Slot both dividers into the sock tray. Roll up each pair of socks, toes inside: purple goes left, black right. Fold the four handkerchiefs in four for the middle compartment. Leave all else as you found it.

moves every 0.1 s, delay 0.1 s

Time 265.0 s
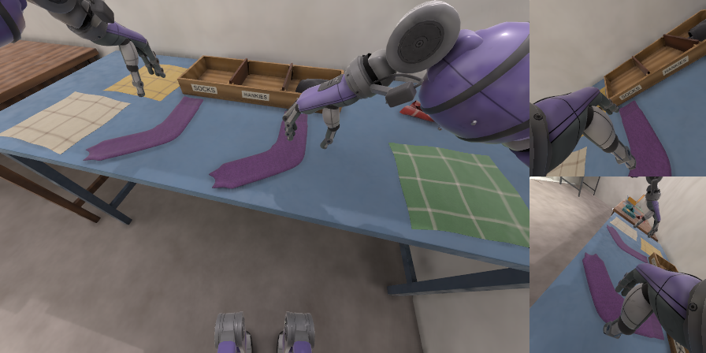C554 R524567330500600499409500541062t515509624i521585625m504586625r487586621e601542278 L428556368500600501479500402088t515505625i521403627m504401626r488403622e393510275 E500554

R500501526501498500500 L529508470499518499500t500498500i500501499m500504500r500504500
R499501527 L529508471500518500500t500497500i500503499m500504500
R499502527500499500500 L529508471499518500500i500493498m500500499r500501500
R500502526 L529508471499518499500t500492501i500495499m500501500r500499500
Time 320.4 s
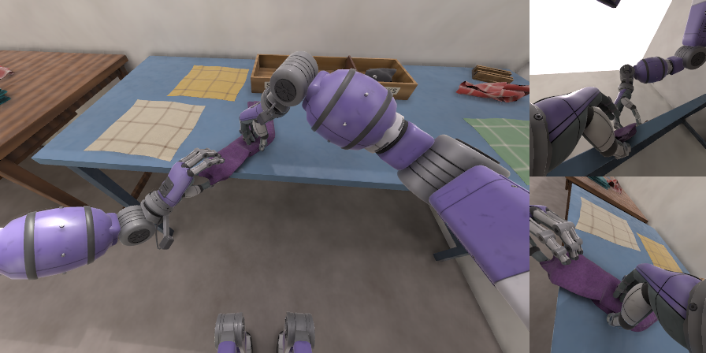C554 R493587345505600496426506567031t515524624i521570625m504570626r487570621e571554293 L468590322570535562474594477053t515485624i521418626m504417625r487418622e382551252 E500554

L499497498i500505500m500505500
Ri499501500m499500500 L499498498499500501500t500496500i500505500m500505500r500505500
L498498499t500496500i500505500m500505500
L499498499t500496499i500503499m500501499r500505500
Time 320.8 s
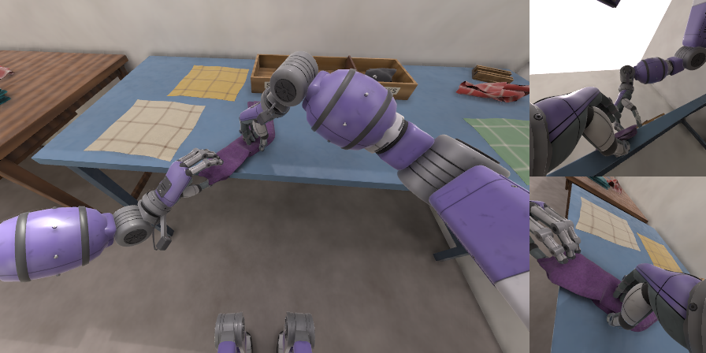C554 R493587345505600496426506567031t515524624i521570625m504570625r487570621e571554293 L468589321570536561473593476044t515482624i521424626m504423625r487424622e382550250 E500554

L500498499t500499500i500503500m500502500r500502500
Ri500501500 L500499499499500501500t500498500i500503500r500504500
Lt501490498i500507499m500504499r500504500
Lt500499500i500501500m500501500r500501500
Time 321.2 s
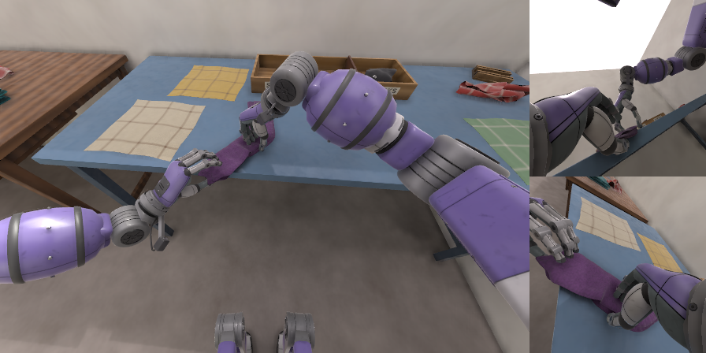C554 R493587345505600496426506567031t515524624i521570625m503570625r487570621e571554293 L468588320570538561472593475036t515479624i521429625m504427625r487429622e381549250 E500554

Rm501500500 Li500498500m500501500r500498500
Lr500497500
Ri501501500
Rm500501500
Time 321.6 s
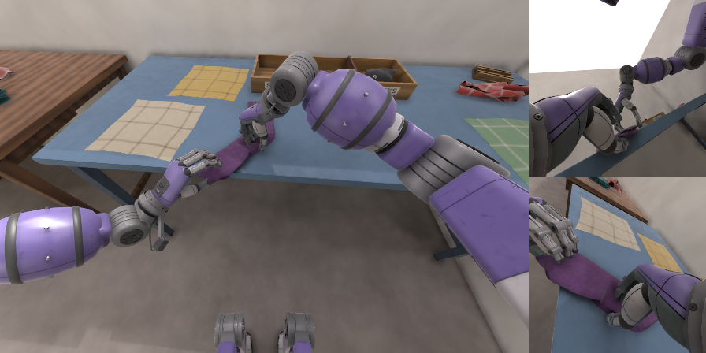C554 R493587345505600496426506567031t515524624i521570625m504570625r487570621e571554293 L467588320570538561472593475035t515478624i521428625m504428625r487428622e381549250 E500554

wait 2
L499501500t500499500r500504500
L499502499500500501500t500494499i500503500m500501500r500505500
L499502499499500501500t500498500i500502500m500502500r500502500
Ri500500501 L500502500499500501500t500496500i500504500m500504500r500505500
L500502500499499501500i500504500m500504500r500505500
